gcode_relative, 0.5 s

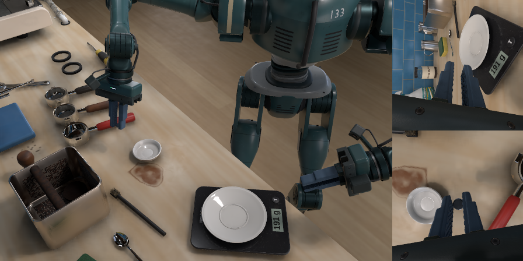R 380 -485 98, 31 -9 -95, -28 -96 0, 15. L 550 -11 138, 18 -91 -37, -7 36 -93, 12. Camera 1045 -171 750, -71 -11 -70, -14 99 -1

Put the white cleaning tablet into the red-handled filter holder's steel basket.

T1 G91 G1 X-22.8 Y-97.3 Z-3.6 A-0.4 B-1.0 C-18.3 S11.8
T2 G91 G1 X0.0 Y-0.1 Z0.0
